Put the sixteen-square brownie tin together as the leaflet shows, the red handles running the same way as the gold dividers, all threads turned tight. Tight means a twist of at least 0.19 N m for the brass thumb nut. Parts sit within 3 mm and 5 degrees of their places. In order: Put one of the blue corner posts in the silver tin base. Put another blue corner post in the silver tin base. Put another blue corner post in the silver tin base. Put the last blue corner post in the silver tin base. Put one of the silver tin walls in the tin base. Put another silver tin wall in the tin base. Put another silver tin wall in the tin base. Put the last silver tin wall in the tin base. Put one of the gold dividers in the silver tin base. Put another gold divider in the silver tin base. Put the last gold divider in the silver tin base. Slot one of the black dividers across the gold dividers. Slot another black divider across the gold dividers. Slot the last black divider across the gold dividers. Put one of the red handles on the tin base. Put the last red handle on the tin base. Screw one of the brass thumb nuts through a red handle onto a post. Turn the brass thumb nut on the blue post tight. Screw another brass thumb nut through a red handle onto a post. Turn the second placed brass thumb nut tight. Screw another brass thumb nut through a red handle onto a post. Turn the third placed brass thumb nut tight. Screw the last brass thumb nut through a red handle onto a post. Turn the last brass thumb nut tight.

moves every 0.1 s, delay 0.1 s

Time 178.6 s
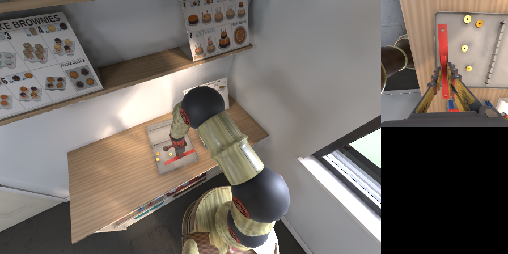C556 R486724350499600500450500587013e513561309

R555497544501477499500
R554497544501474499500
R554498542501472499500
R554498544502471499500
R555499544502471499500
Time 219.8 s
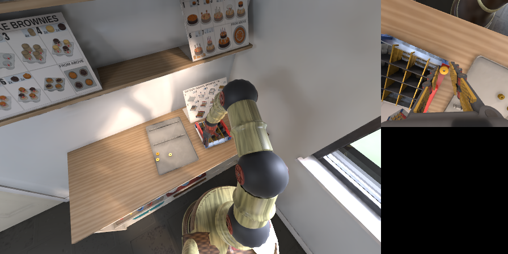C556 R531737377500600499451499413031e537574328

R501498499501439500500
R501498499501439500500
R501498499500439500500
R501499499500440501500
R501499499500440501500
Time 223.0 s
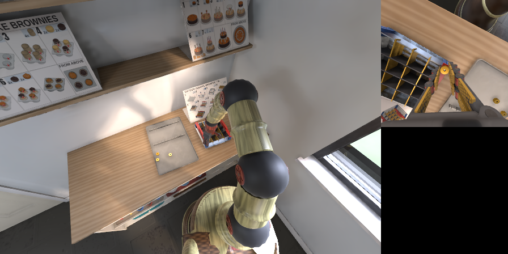C556 R531737377500600500425500434023e537574327

R501499498499561500500
R500499498500560500500
R500499498500560500500
R500499498500561500500
R500499498499561500500
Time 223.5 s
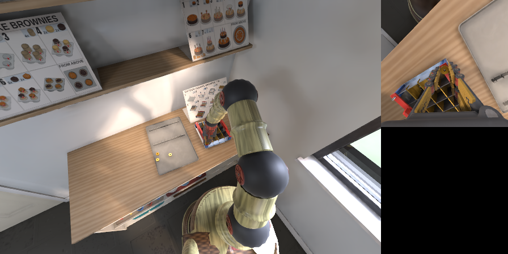C556 R531737377500600500407500536023e537574328

R500499498499561500500
R500499498500561500500
R500499498500561500500
R500499499500561500500
R500499499499561500500
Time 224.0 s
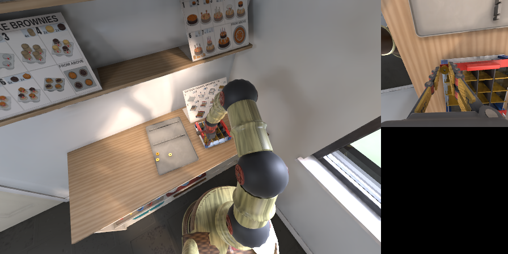C556 R531737377500600500490500599023e537574328

R500499499499561500500
R500499499500561500500
R500499499500561500500
R501499499500557500510
R501499499500536500508
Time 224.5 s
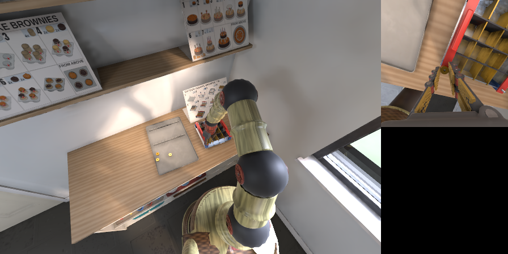C556 R531737377500600499584501555023e537574328

R501499499500514500500
hold
hold
hold
R501497500500496500500
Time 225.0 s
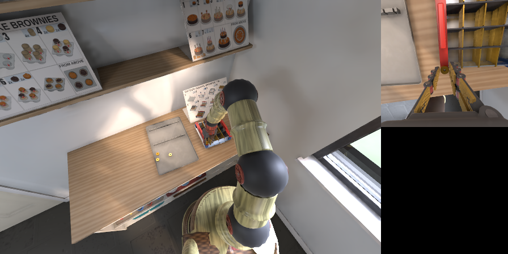C556 R531737376499600499594501535031e537574328

R501498499500475500500
R501498499500453500500
R501498499500441500500
R501498500500439501500
R501498500500438501500
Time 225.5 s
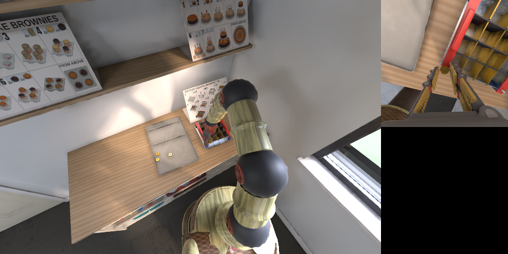C556 R531737376500600499551501586031e537574328

R501499499500438501500
R501498499500438500500
R501498499500439500500
R501498499500439501500
R501499499500439501500
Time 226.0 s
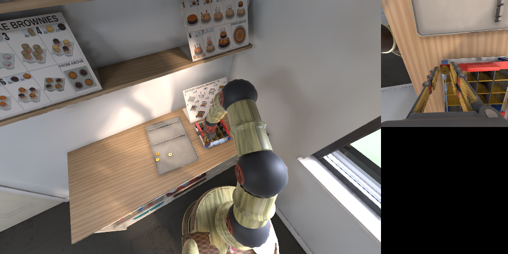C556 R531737377501600499446501584031e537574328

R501499499500438501500
R501499499500438501500
R501498499500439501500
R501498499501439500500
R501498499501438500500
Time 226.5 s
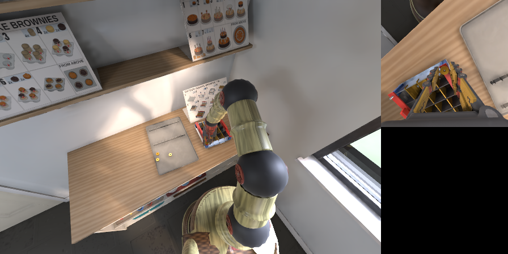C556 R531737377500600499401500489031e537574328

R501499499500442500481
R501499499500463500500
R501499499500486500500
R501498499
hold
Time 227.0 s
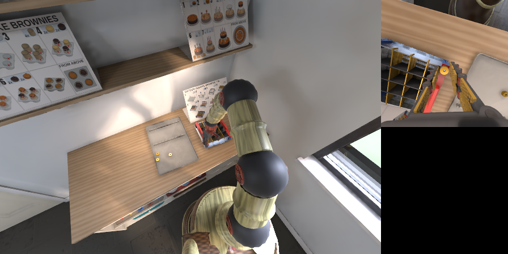C556 R531737377500600500429500430027e537574328

hold
hold
hold
hold
hold
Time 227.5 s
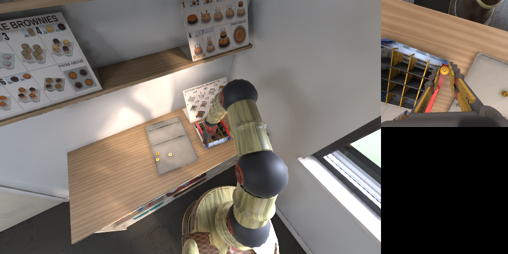C556 R531737377500600500429500430023e537574328

R501498499500522500500
R501498499500545500500
R501498499500555500500
R501498499500556500500
R501498499500556500500
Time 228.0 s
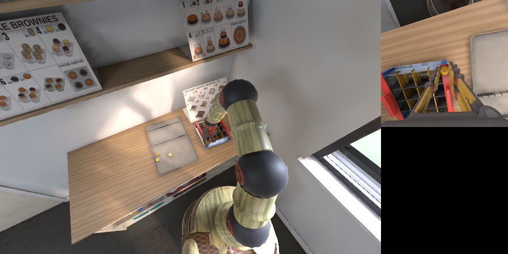C556 R531737377500600500400500493023e537574328

R501498499500556500500
R501498499500556500500
R501498499500556499500
R501498499500556499500
R501498499500556500500
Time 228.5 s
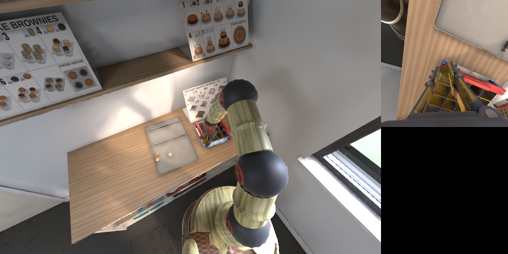C556 R531737377500600500442501581023e537574328

R501498499500556500500
R501498499500553500500
R501498499500542500500
R501498499500530500500
R501498499500524500500
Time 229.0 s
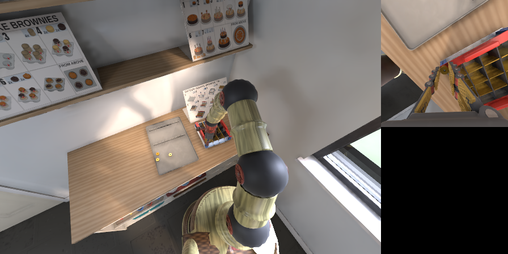C556 R531737377500600499519501598022e537574328

R501498499500523500500
R501498499500522500500
R501498499500521500500
R501498499500517500500
R501498499500512500500
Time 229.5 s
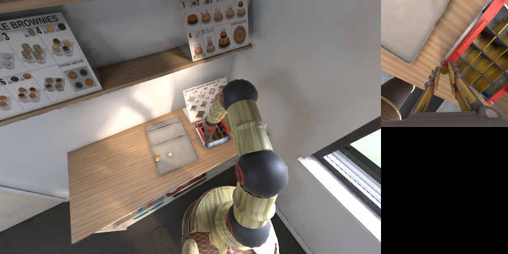C556 R531737377500600499553501585023e537574328

R501498499500497500500
hold
hold
hold
hold
R501498499500510500500
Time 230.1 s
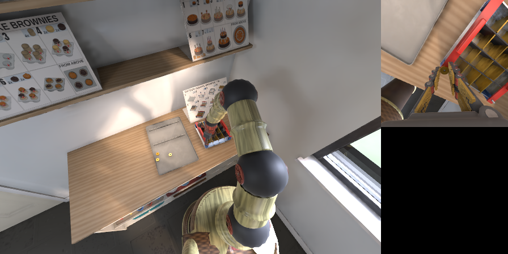C556 R531737377500600499551501586022e537574328

R501498499500518500511
R501498499500515500500
hold
hold
hold
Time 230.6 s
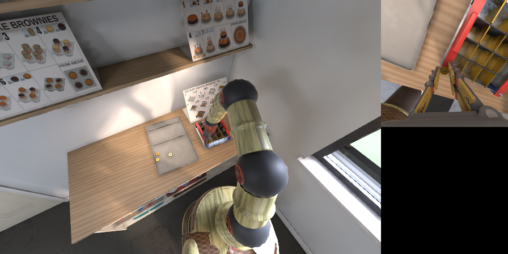C556 R531737377500600499565501576027e537574328

hold
hold
R501499499
hold
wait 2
R501487499500497500500
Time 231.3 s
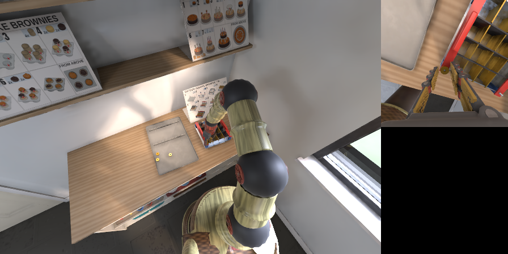C556 R531737377500600499565501576034e537574328

R498476498500492500500
R482469495501483500500
R464471489500475500500
R445479484500466500500
R434490482500459501500
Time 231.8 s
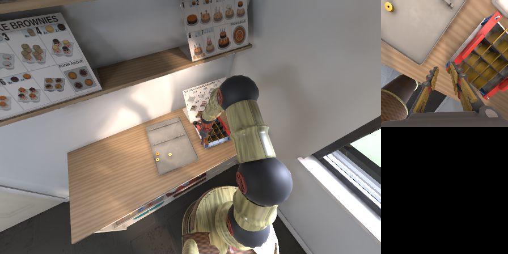C556 R517725374500600500535500594034e529565320

R430497481499454501500
R430499481499452501500
R431500481499451501500
R431500480500451501500
R431504481500454501500
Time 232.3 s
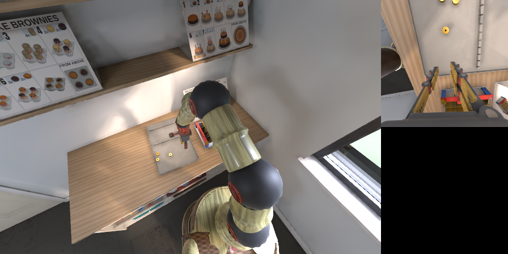C556 R481725364501600500452500588034e509566314

R435512481500458501500
R453526487499466502500
R475536493499474502500
R493534497500484502500
R499522499500491501500
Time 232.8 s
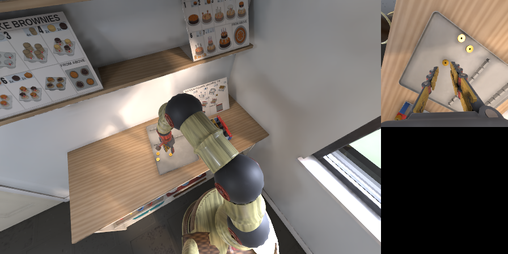C556 R462738358501600499413501549034e495578315

R501509499
hold
hold
R500510499501500501500
R499522499
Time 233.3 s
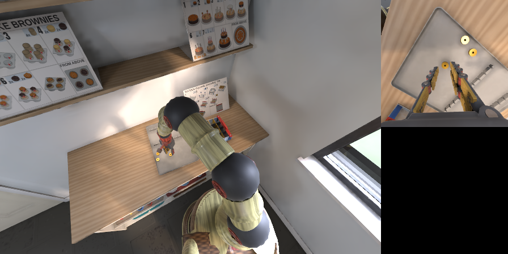C556 R461742359500600500411500546034e493581317

R500526498501500501500
R500519499501500501481
R501509499
hold
R502498498
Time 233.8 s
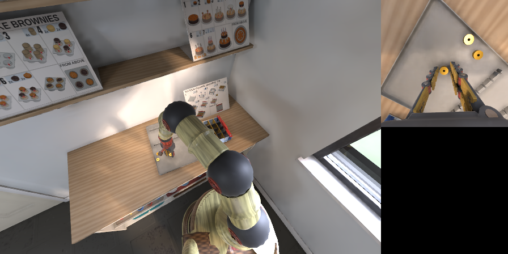C556 R460751358499600501411499546033e491588319

hold
hold
hold
hold
hold
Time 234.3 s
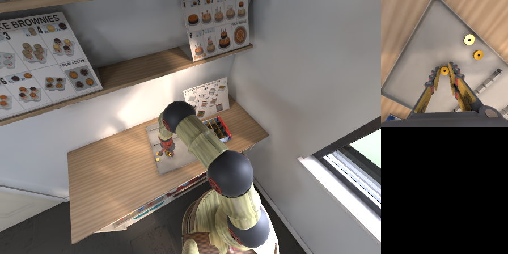C556 R460751358499600501411499546023e491588319

hold
R501489500
R501477500
R501466499
R502462498
R501461499499499500500
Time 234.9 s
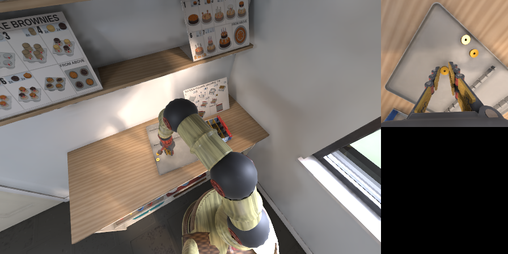C556 R461742358499600501411498546023e494579315

R504461501499496499500
R521466506500487499500
R541472512500477500500
R558483517500467500500
R565491520500460499500
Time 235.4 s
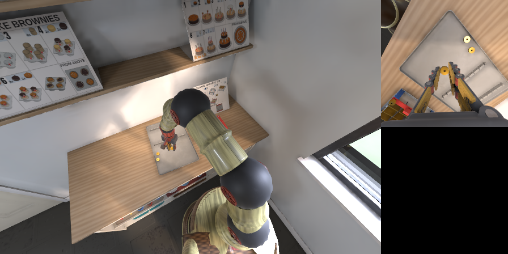C556 R472725362498600501403498524023e507566313

R565497520500456498500
R562498520501454498500
R560499518501453498500
R558499517501453499500
R557499517501453499500
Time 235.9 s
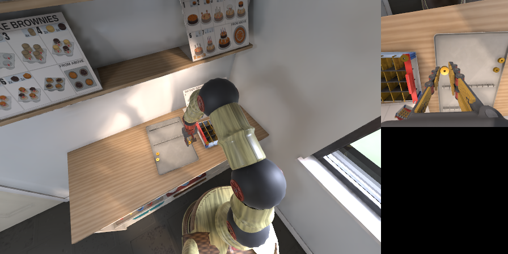C556 R503724372499600500416499446023e524565319

R556498517501452499500
R555498517501452498500
R555499517501452498500
R556499517501453499500
R558499518500453499500
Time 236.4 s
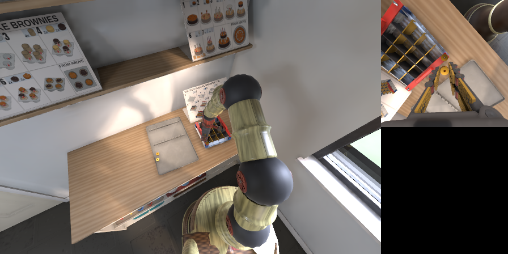C556 R531724381499600500486500401023e540566323

R560498519501453499500
R562499519501453499500
R565501519501454499500
R565503520501458498500
R557509518501466498500
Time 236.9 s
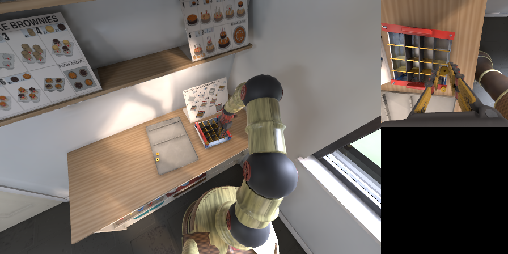C556 R563725391499600500564501423023e557571328

R546513514501475499500
R528515508500484499500
R513513504500491499500
R502508500501496498500
R499501499501498499500
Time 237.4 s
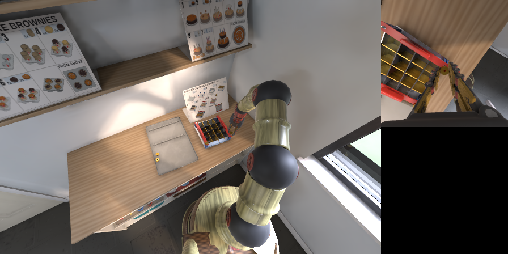C556 R579732396499600500586500449023e564579332

hold
hold
hold
hold
R499499500
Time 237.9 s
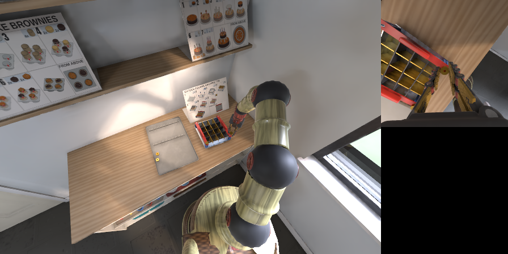C556 R579732396500600501586500449023e565579332

R498499500
hold
hold
hold
R499499498
R500501498
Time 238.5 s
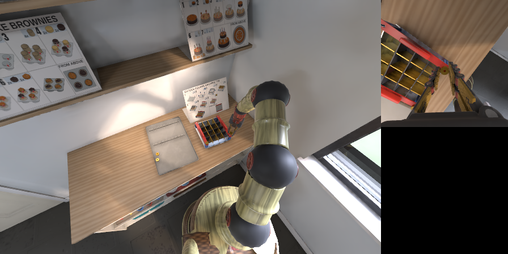C556 R579732396500600501586500449023e565579332

R500503498
R500503498
R499502499
hold
R499499499
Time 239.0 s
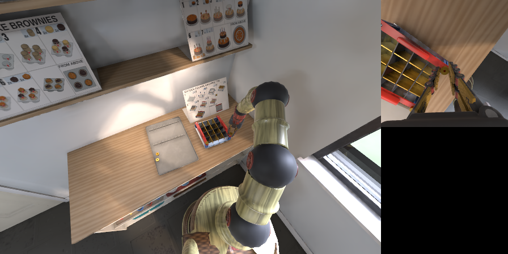C556 R579734396500600500586500449023e565581333

hold
R499499498
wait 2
R500500498
hold
R500499500
R500499500
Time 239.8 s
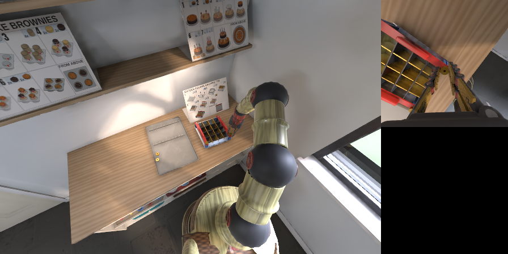C556 R579735396500600500586500449023e565581333

R499500499
R499502499
R499502499
R499501499
hold
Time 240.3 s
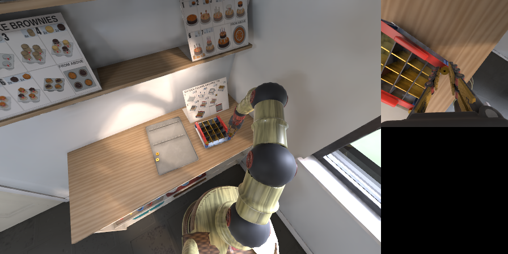C556 R579736396500600500586500449023e565582334

R499499500
hold
hold
R499499500501525500500
R499499500501549500500
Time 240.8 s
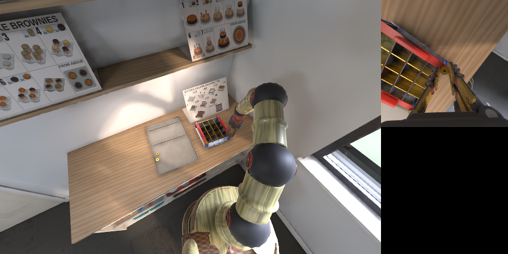C556 R579736396500600500580500439023e565582334

R499499500501560500500
R499499500500561501500
R499499500500562501500
R499499500500562500500
R499499500500561500500
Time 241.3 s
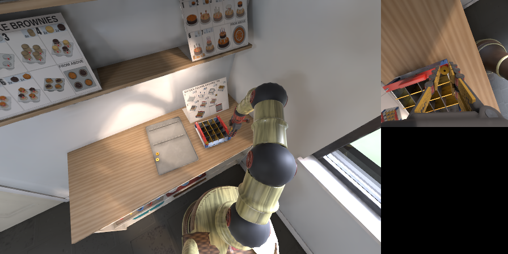C556 R579736396500600500483500401023e565582334

R499499500501561500500
R499499500501561500500
R499499500501562500500
R499499500501562501500
R499499500501561501500
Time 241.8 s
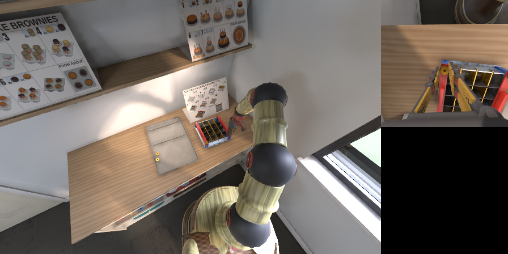C556 R579736396500600500405500470023e565582334

R499499500500561500500
R499499500500562500500
R499499500501562500500
R499499500501561500500
R499499500501561501500
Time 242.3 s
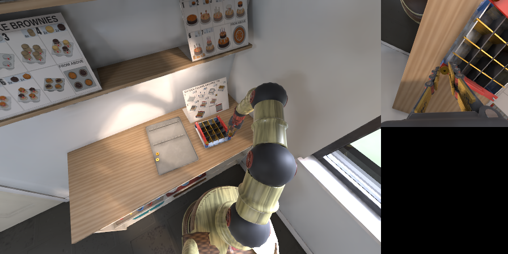C556 R579736396500600500430500571023e565582334

R499499500501562501500
R499499500500562500500
R499499500500561500500
R499499500501561500500
R500499500501561500500
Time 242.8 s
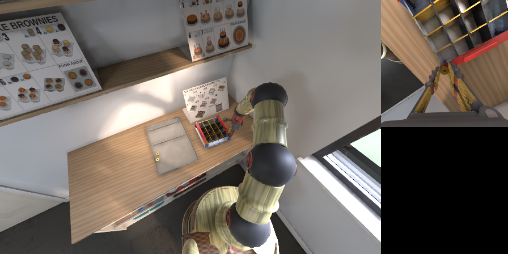C556 R579737396500600500531500595023e565582334

R500499500500561500500
R500499500500562500500
R499499500501562500500
R499499500501557500510
R499499500500537500508
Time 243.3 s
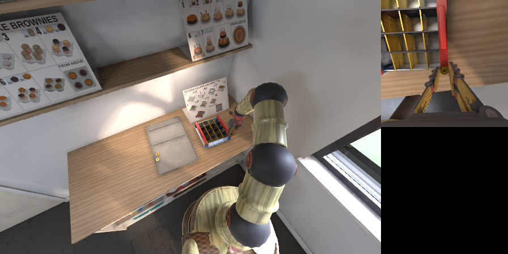C556 R579737396500600501598500518023e565582334

R499499500500515500500
hold
hold
hold
R500498498500496500500
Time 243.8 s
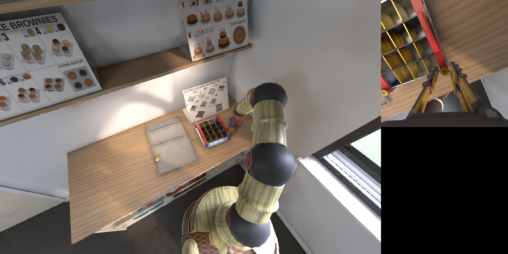C556 R579737396500600501600500505031e565582334

R500498498500476500500
R500498498500454500500
R500499498500442500500
R500498499500439500500
R500498499501439500500
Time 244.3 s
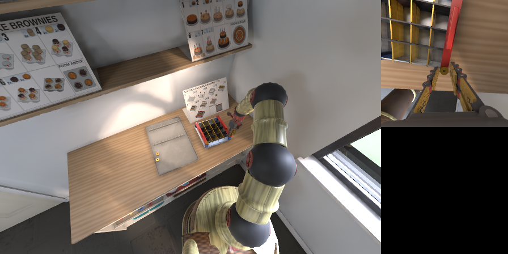C556 R579737396500600500568500573031e565582334

R499498499501439500500
R499499498500439500500
R500498499500439500500
R500498499500439500500
R500498499500439499500
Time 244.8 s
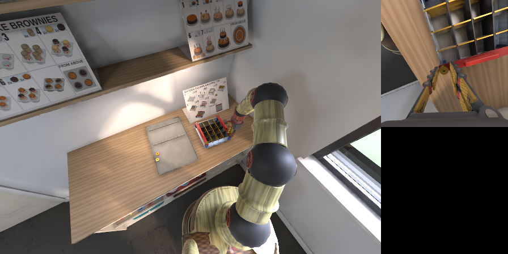C556 R579737396499600500466499594031e565582334

R499498499500439499500
R499498499500440500500
R499498499500440500500
R500499499500439500500
R500499499501439500500
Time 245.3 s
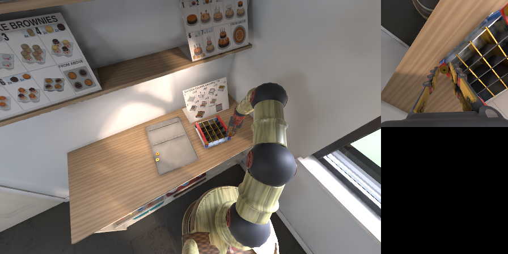C556 R579737396500600500401500513031e565582334

R499498499501439500500
R499498498500439499500
R499498499500439499500
R499498499500440500500
R500498499500440500500
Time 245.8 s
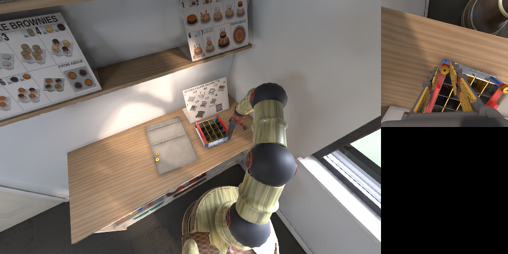C556 R579737396500600500444500417031e565582334

R500498499500439500500
R499498499501439500500
R499498499501439500500
R499499498500439499500
R500498499500440499500
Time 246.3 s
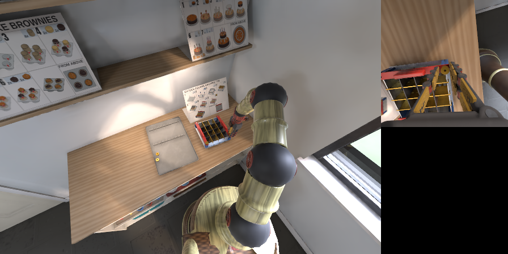C556 R579737396500600500548500412031e565582334

R499498499500444500487
R500498499501464500500
R500498499501486500500
hold
R499498499500500500500
